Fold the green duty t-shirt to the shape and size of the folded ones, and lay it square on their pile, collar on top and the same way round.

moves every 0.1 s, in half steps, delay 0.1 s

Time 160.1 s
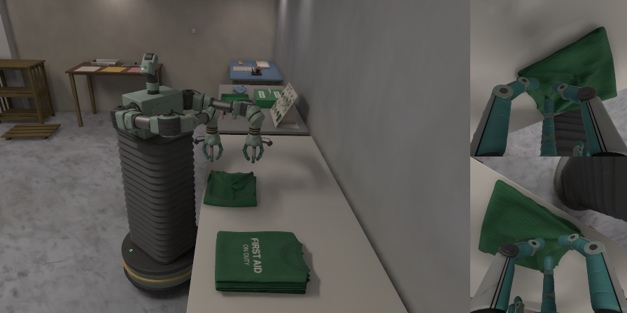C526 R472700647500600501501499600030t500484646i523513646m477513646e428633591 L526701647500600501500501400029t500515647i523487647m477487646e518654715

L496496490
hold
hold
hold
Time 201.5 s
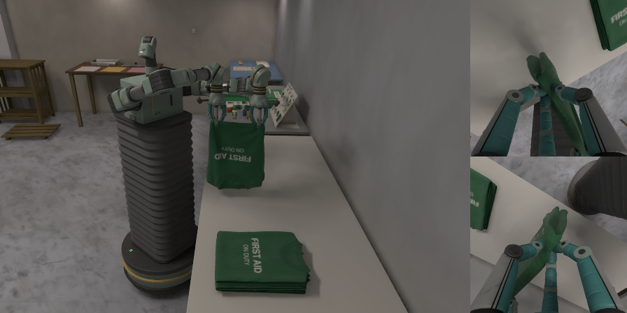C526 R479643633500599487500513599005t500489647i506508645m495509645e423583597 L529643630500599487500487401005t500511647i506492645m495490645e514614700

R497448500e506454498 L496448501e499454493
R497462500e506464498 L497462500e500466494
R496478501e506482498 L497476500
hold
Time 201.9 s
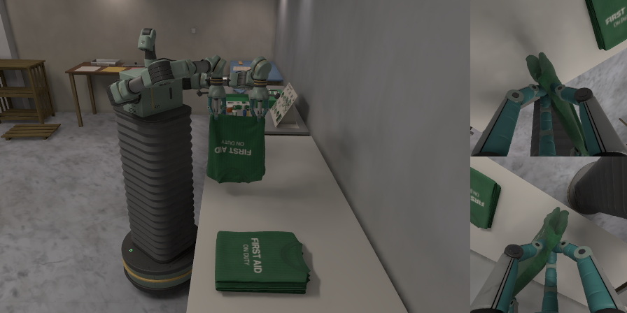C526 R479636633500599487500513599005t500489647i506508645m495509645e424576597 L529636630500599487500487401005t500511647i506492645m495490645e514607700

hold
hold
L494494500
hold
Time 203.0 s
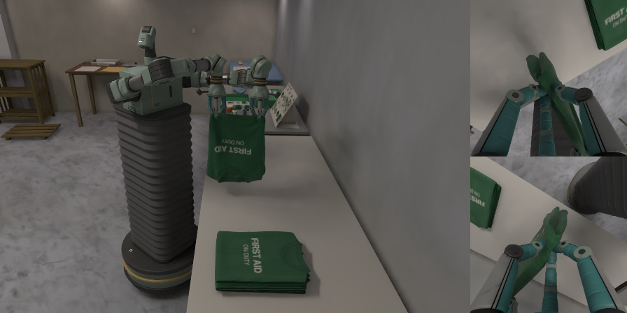C526 R479636633500599487500513599005t500489647i506508645m495509645e424576597 L529636630500599487500487401005t500511647i506492645m495490645e514607700

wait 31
L496496501
hold
hold
hold
hold
hold
hold
hold
hold
hold
hold
hold
hold
hold
hold
hold
hold
hold
R495496494499498499500 L496496501497498500500
R495496488497494500500 L494496500497494500500
R494496478497490500500 L496496498497490500500
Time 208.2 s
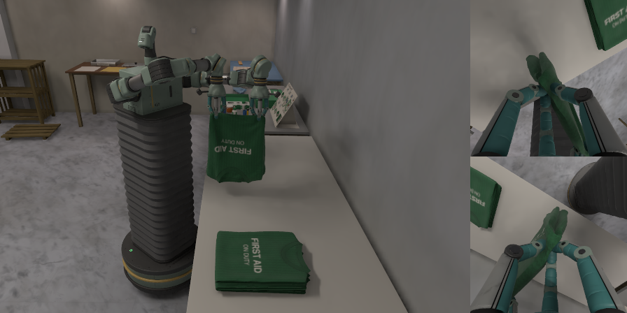C526 R478635633500599486499514599005t500489647i506508645m495509645e423576597 L529635630500599486501486401005t500511647i506492645m495490645e514607701

R493496471496486498500 L495496497496486498500
R492496461496484498500 L493496495496482498500
R493496453494480500500 L492496494494480500500
R493496450494478500500 L491496492494478500500
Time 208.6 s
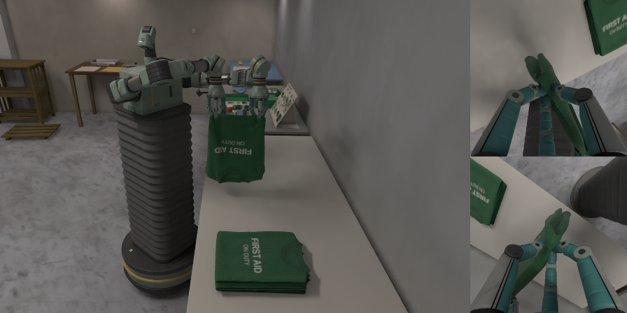C526 R478635627502599484491516598005t500489647i506508645m495509645e421577593 L529635629502599484510484402005t500511647i506492645m495490645e515607701

R494496449493476498500 L491496492493478498500
R494496449493476498500 L491496492493476498500
R494496449493476498500 L489494494493476498500
R496496447493476498500 L489494494494476500500
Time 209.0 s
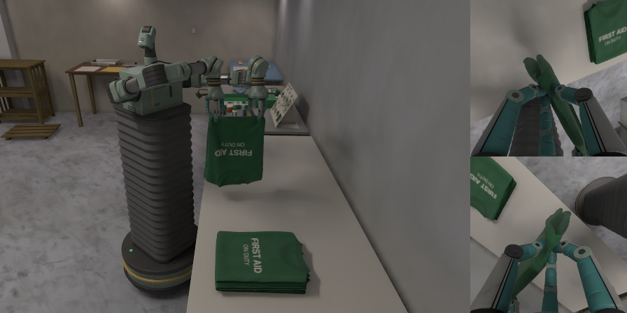C526 R478635619505598481478520596005t500489647i506508645m495509645e418580588 L528635628505598481522480405005t500511647i506492645m495490645e515607702

R497496449493476498500 L488494492494476500500
R499496448493476498500 L488496492496476498500
R499496448493476498500 L485496492495476497500
R499496448495476497500 L485496492495476497500
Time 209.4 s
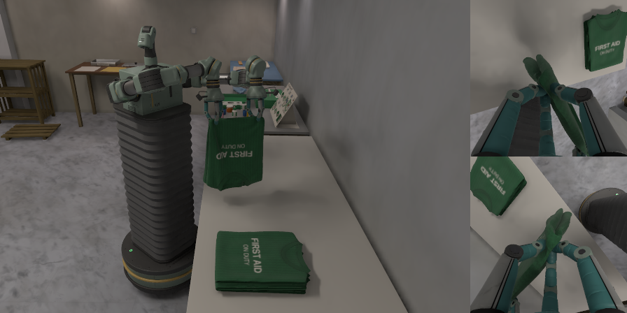C526 R479635610508597478466523591005t500489647i506508645m494509645e415584584 L526635626508597479534477409005t500511647i506492645m495490645e515607703

R499496450496476498500 L485494492495476497500
R500496449495476497500 L485494492495476497500
R501496451495476497500 L482494492495476497500
R503496449495478497500 L482496492495476497500
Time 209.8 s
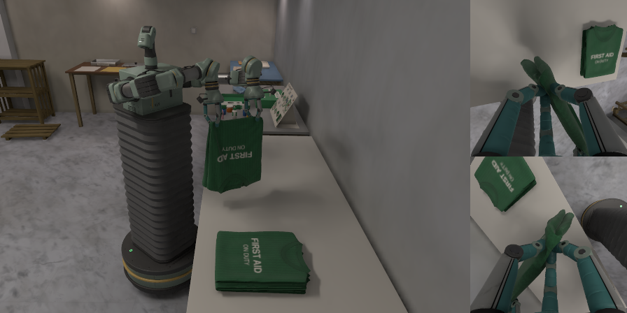C526 R480635602513597478454526585005t500489647i506508645m494509645e412588579 L525635625513597477546474415005t500511647i506492645m495490645e515606703

R504496451495478497500 L481496490495476497500
R504498451495476497500 L481496490495476497500
R506496452495476497500 L481496490495476497500
R506496452495476497500e493546483 L479496489495476497500
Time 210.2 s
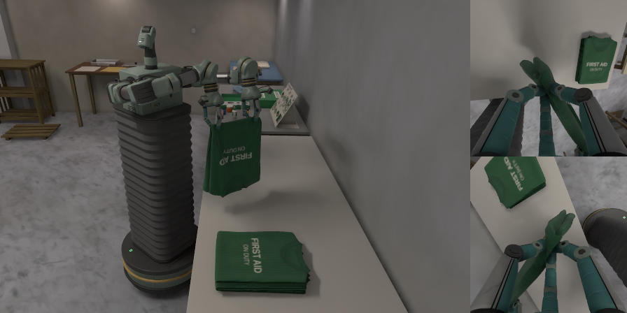C526 R481635594517596477444529578005t500489647i506509645m494509645e410593576 L522635623518596477556471423005t500511647i506492646m495490645e515605702

R506496452493476495500 L479496489495476497500
R507498454496476496500 L478496487496476496500
R507496454496476496500 L478496487496478496500
R507496459496478496500 L479496489497480497500
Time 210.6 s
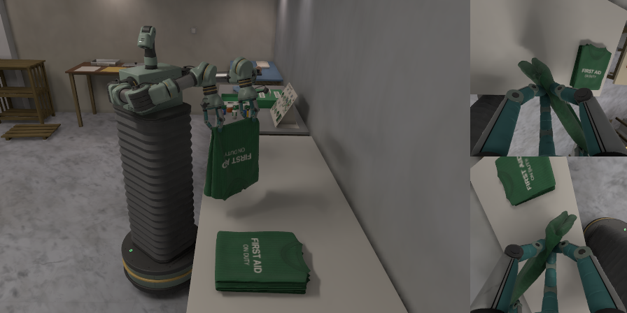C526 R483635586522595477435532569005t500489647i506509645m494509645e408600573 L520635620523595477565468431005t500511647i507492646m495490645e514602700

R506496465496482496500 L482496492497482497500
R504496472496486496500 L483494493497484497500
R503496479497490497500 L488496495497488497500
hold
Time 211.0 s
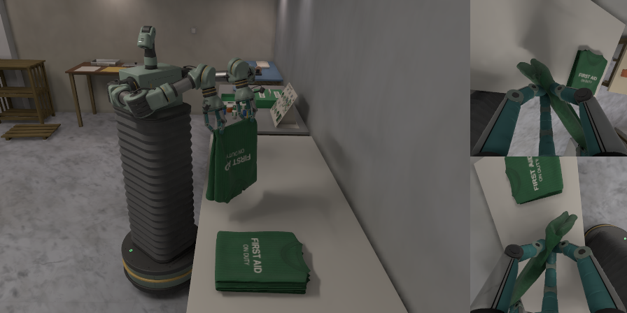C526 R484634580526594478429534562005t500489647i506509645m494509645e407603572 L517634619526594478571466438005t500511647i507492646m495490645e513600698

R499496496499496499500
hold
hold
hold
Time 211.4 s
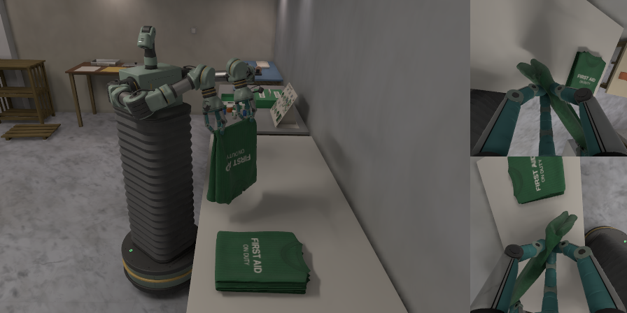C526 R485634580527594478429535561005t500489647i506509645m494509645e406604571 L517634618527594478571465439005t500511647i507492646m495490645e513600698

hold
hold
R498496504 L498496504
R500496506
hold
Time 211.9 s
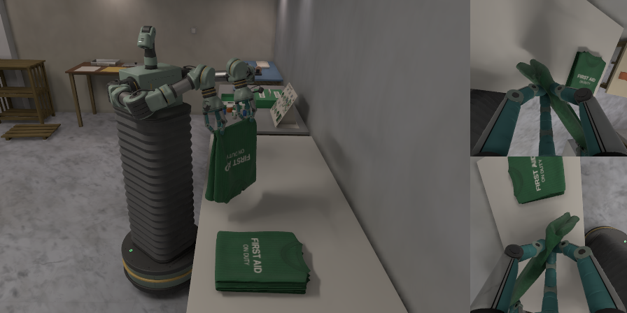C526 R485634580527594478429535561005t500489647i506509645m494509645e407604571 L517634618527594478571465439005t500511647i507492646m495490645e513600698

L498498504
hold
hold
hold
L497496503
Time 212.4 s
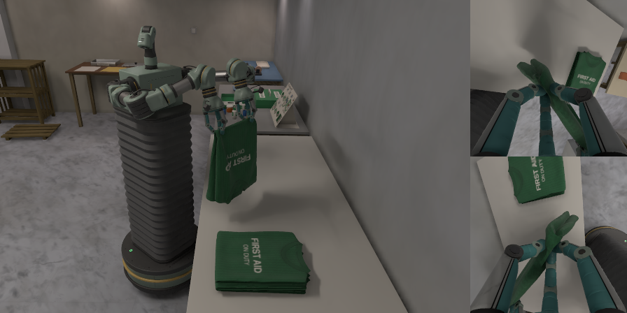C526 R485634580527594478429535561005t500489647i506509645m494509645e407604572 L517635619527594478571465439005t500511647i507492646m495490645e513600698

B500499501
B502495503
B504489506
B505483508
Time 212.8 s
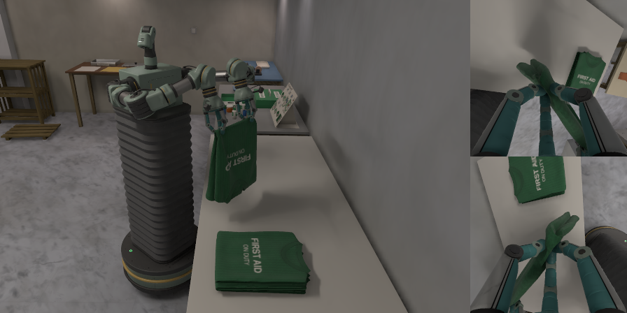C526 R486634580527594478428535560005t500489647i506509645m494509645e407604570 L517634619527594478572465440005t500511647i507492646m495490645e512600697

B507478511
B509473514
B511469517
B512464519
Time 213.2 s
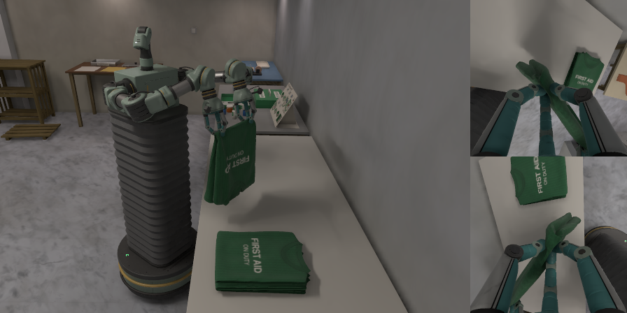C526 R485634572528594479426535557005t500489647i506509645m494509645e408604560 L516634612528594479574465443005t500511647i507492646m495490645e507600691

B514459522
B515455524
B517451526
B518448528
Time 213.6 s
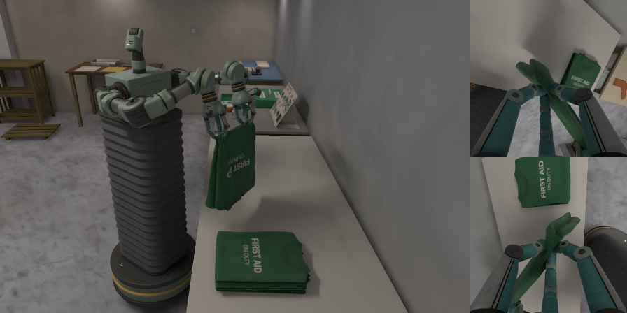C526 R487634561529594481422535552005t500489647i506509645m494509645e410604543 L515634604529594481578465448005t500511647i507492646m495490645e501600681

B520444530
B521441532
B522438533
B523436534
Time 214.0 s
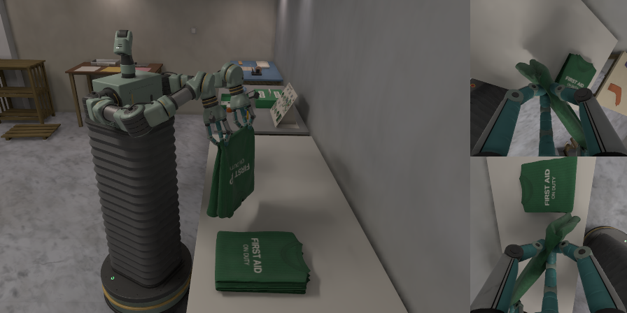C526 R490634546531594484417535544005t500489647i506509645m494509645e416604521 L514634591531594484583465455005t500510647i507492646m495490645e493600667

B523434535
B524433537
B524432537
B525431537
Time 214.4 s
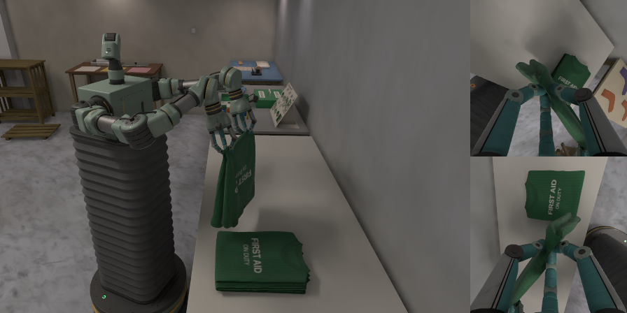C526 R496634530533594487413535535005t500489647i506509645m494509645e424604497 L514634576532594487587465465005t500510647i507492646m495490645e485600650

B525431537
B525431537
B524432537
B524433536
